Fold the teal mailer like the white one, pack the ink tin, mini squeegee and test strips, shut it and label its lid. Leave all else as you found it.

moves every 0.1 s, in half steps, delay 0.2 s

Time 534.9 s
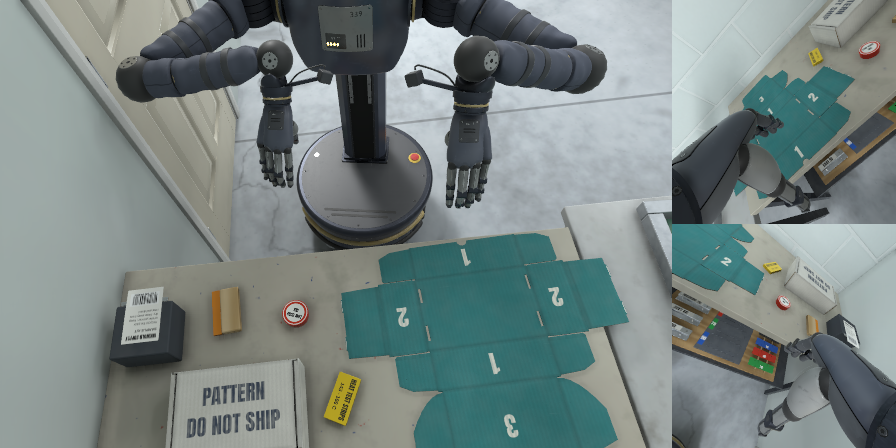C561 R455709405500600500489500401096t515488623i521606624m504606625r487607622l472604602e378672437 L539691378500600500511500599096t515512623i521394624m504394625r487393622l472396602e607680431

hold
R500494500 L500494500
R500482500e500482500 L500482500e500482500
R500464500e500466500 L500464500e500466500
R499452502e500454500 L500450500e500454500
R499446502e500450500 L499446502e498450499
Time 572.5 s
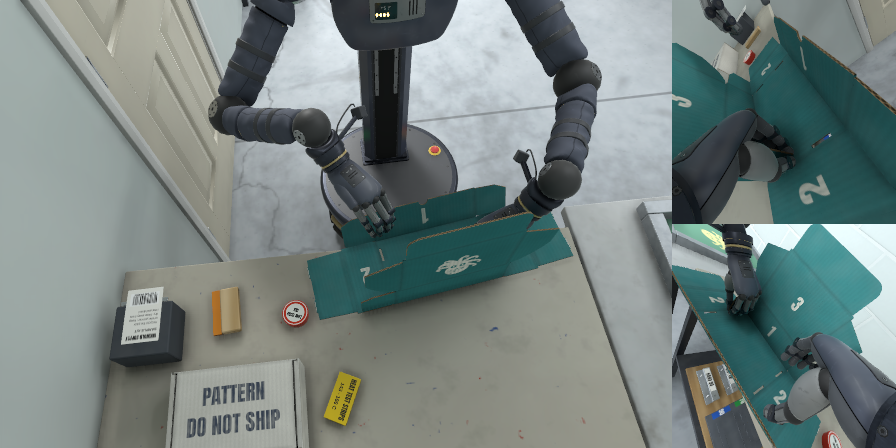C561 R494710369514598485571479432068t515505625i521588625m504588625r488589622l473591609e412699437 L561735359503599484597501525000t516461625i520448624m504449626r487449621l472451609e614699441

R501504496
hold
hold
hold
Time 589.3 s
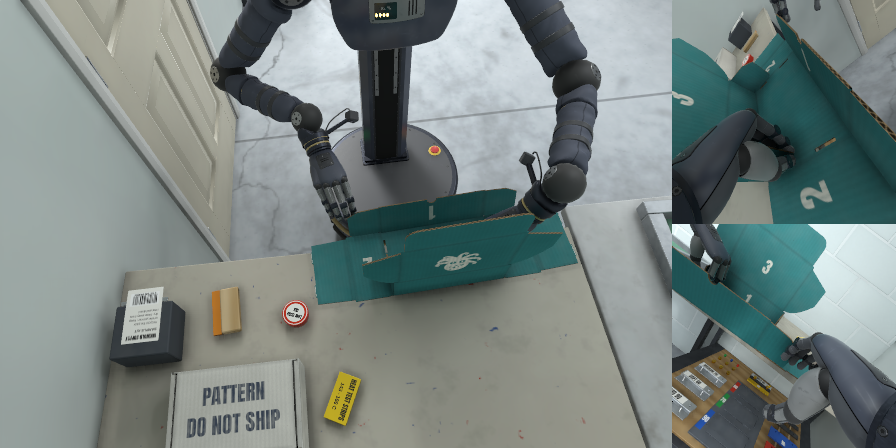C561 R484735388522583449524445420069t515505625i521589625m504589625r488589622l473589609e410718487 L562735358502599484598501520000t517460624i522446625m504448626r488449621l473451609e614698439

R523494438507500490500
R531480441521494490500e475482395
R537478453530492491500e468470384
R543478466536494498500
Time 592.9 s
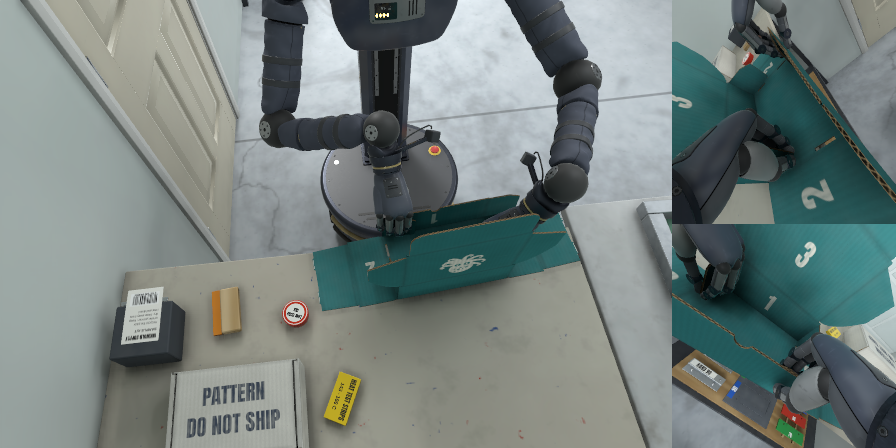C561 R515728373502599490516490402006t515534623i520556625m504554624r488553622l472554610e445717435 L563735358503599484598501521000t517460624i521447625m504449626r488450621l473452609e614698439

Rt501500500
Ri500499500r500499500
Rm500500501
hold
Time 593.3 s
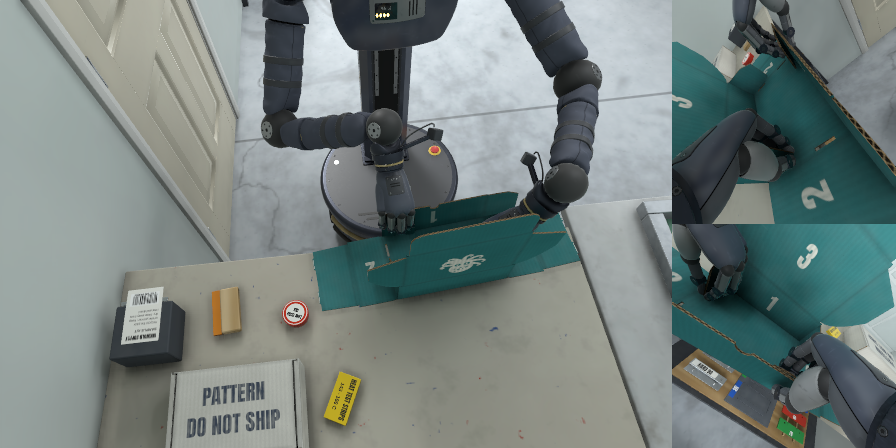C561 R515728373502599489516489402009t515532624i521557625m504555624r488552622l472554610e446717435 L563735358503599484598501521000t517460624i521447625m504449626r488450621l473452609e614698439

Rt500501500
hold
Rt500501500
R499504497t500501500i500500501
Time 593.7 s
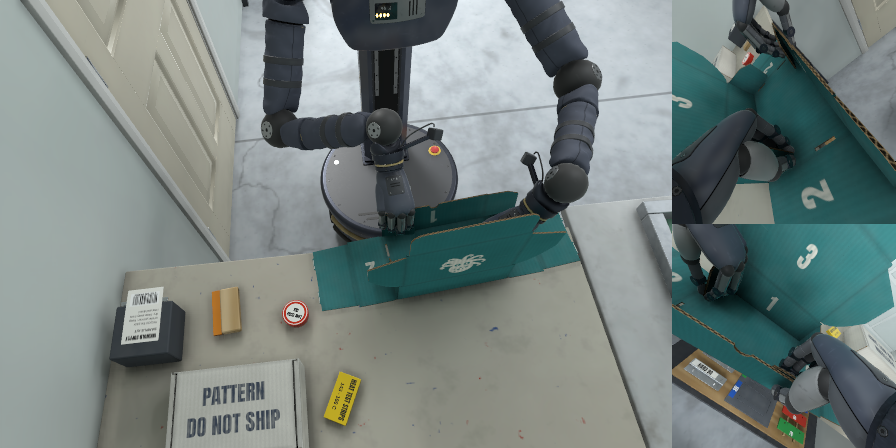C561 R515728373502599489516489402009t515532624i521557625m504555625r488552622l472554610e446717436 L563735358503599484598501521000t517460624i521447625m504449626r488450621l473452609e614698439

hold
hold
Rt500501500
hold
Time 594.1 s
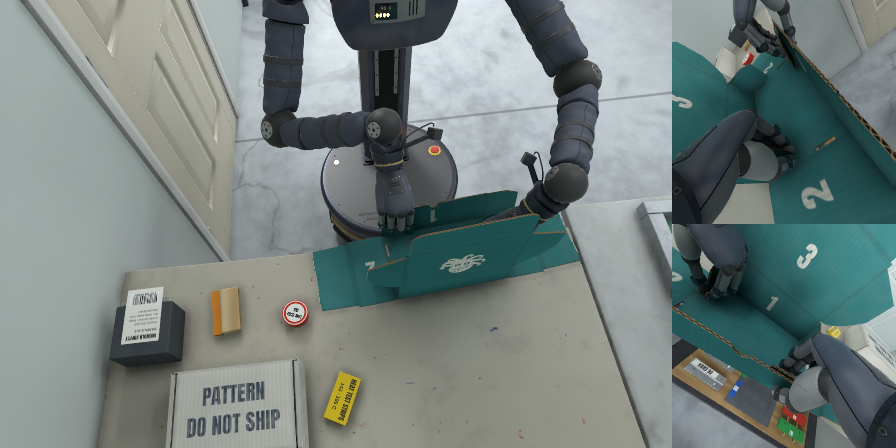C561 R515728373502599489516489402010t515531624i521557626m504555625r488552622l472554610e445717436 L563735358503599484598501521000t517460624i521447625m504449626r488450621l473452609e614698439

Rt500501500
Rt500501500
Rt500499500i500502500m500502500r500502500l500502500
Rt500497500i500503500m500503500r500503500l500503500
Rt500495500i500505500m500505500r500505500l500505500
Rt500492500i500510500m500511500r500511500l499511500
Rt500488500i500516499m500514500r500515500l500519500
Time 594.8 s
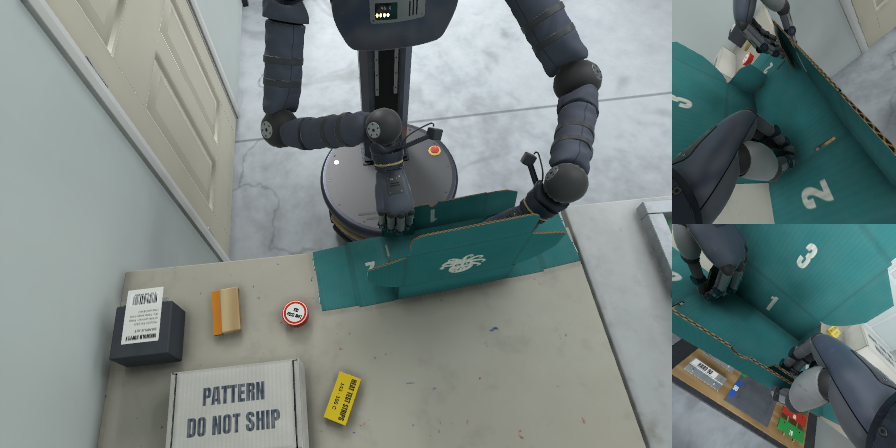C561 R515728373502599489516489402015t515529625i521560626m504558625r488554622l472556610e445717436 L563735358503599484598501521000t517460624i521447625m504449626r488450621l473452609e614698439

Rt500492499i500515498m500512500l499515500
Rt500498500i500511498r500510500l501509499
Ri500503500r500506500
Ri500496501
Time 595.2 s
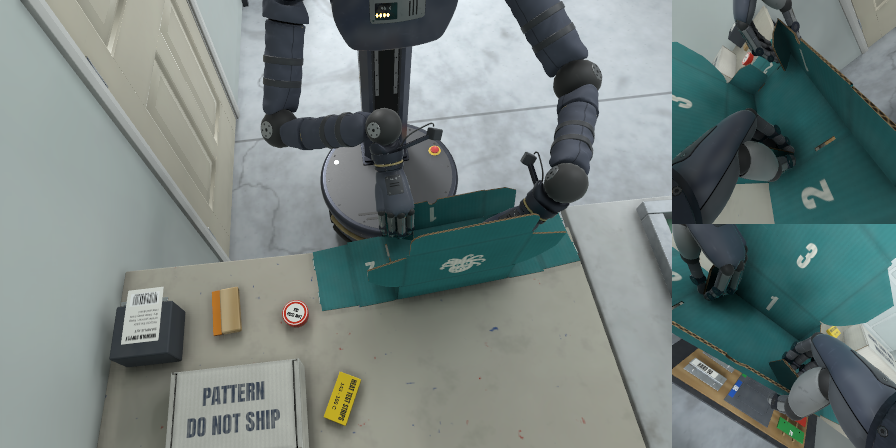C561 R515728373502599489516489402041t515518624i521577625m504572625r488569622l472574610e445717436 L563735358503599484598501521000t517460624i521447625m504449626r488450621l473452609e614698439

Rt500501500
R501486496502494501500i500494501
R498458499502486501500
R497440498500478500500e482472473
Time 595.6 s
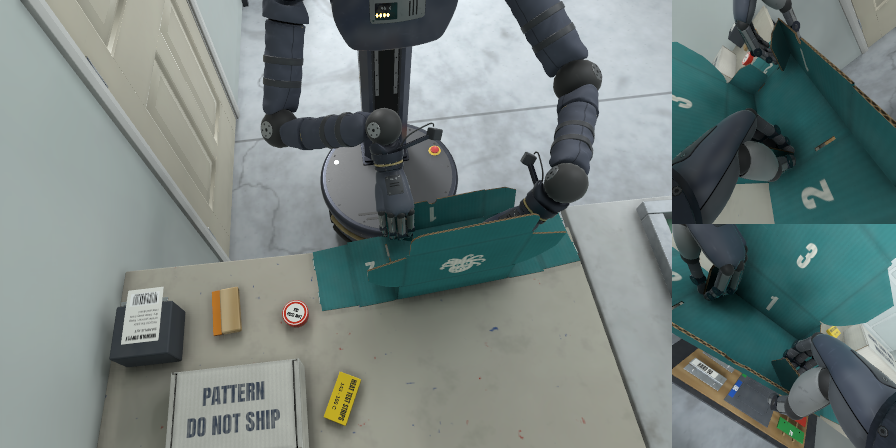C561 R515728373502599490516490402039t515520625i521575625m504573625r487573622l473575609e445717435 L563735358503599484598501521000t517460624i521447625m504449626r488450621l473452609e614698439

R495438494500472500500i500499500
R495454487501468503500
R495476479499464504500
R495494472499464504500i500501500
